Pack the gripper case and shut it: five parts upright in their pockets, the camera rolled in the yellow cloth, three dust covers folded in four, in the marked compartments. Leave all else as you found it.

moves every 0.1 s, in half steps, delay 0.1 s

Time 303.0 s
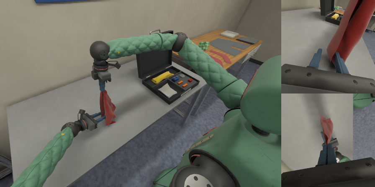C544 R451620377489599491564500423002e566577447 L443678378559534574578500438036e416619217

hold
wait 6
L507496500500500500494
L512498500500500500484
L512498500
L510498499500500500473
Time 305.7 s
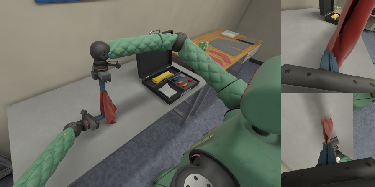C544 R451620377489599491564500423002e566577447 L445678378559534574578500438002e416620217

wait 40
L499494494499500502500
L492490490497502505500
L481484481493504507500
L474480474490504508500
L469476468489504510500
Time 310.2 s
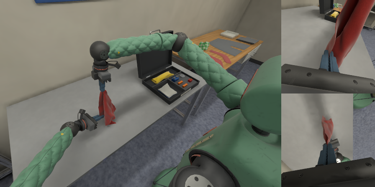C544 R451620377489599491564500423002e566577447 L441676375559539571577501436002e417617215

L467474467487506508500
L467472467486506510500
Re489508495 L469472468487506513500e502476497
L469470468486506515500
L469468468483506515500
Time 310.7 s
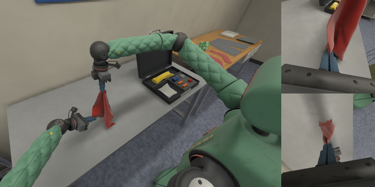C544 R451620377489599491564500423002e566577447 L432670366557553563574501432002e419611209

L470468466483506515500
L471468467486506515500
L472464470486506515500
L474462471483504515500
L475460472482504517500
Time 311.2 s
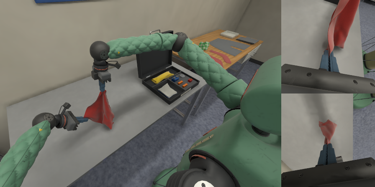C544 R451620377489599491564500423002e566577447 L424662358552568552570500429002e420607206

L477460473484504518500
L479456474485504516500
L479456474485504516500
L479454477484504518500
L481452478484504518500e495474516
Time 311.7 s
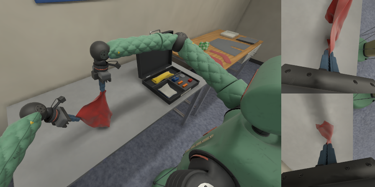C544 R451620377489599491564500423002e566577447 L417651351542582539568500427002e421604205

L483452479484504518500
L484450480484504518500
L486450481482504517500
L487448484484502518500
L490446486484502518500
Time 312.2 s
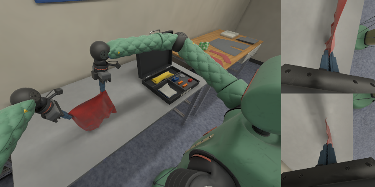C544 R451620377489599491564500423002e566576447 L412640346531591527566500425002e420599207

L493444486484502518500
L495446490484502518500
L495446490485502519500e494466527
L493446488485502519500
L495448490486504517500
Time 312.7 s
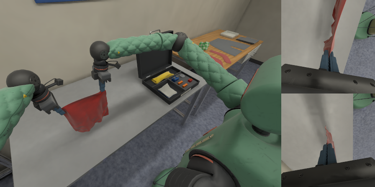C544 R451620377489599491564500423002e566576447 L410627343515598513565500424002e419592212

L495460492487502513500
L499476494493500507500
L501486498
L504492498499502502500
hold
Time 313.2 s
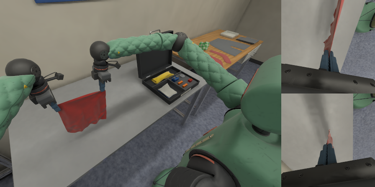C544 R451620377489599491564500423002e566576447 L408620342507600506564500423002e419588214

hold
hold
hold
hold
hold
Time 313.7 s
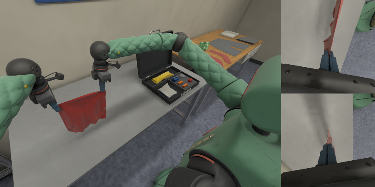C544 R451620377489599491564500423002e566576447 L408620342507600506563500422002e419587215

hold
hold
hold
hold
hold
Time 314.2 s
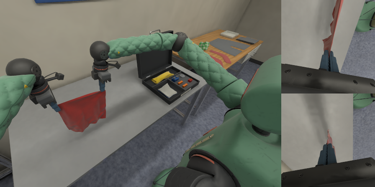C544 R451620377489599491564500423002e566576447 L408620342507600506563500422002e419587215

hold
hold
hold
hold
hold
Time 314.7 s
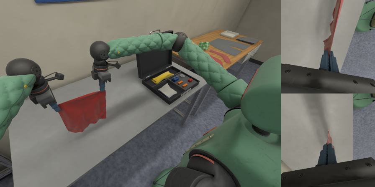C544 R451620377489599491564500423002e566576447 L408620342507600506563500422002e419587215

hold
hold
hold
hold
hold
hold
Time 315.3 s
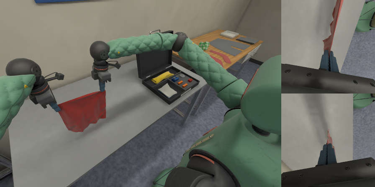C544 R451620377489599491564500423002e566576447 L408620342507600506563500422002e419587215

hold
hold
R503498507 L501496506
R500498514 L500498514
R496500528 L496500528
R494500539 L493500541
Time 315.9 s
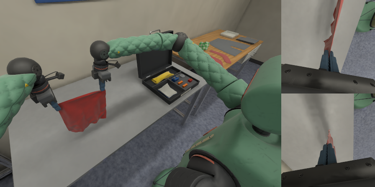C544 R451620380489599491564500423002e566577448 L408620345507600506563500422002e418586218

R491502551 L489500550e487478556
R489502557 L489500557
R488502559 L488500559
R488502559503500499500 L488502559503500499500
R488502559 L487502556
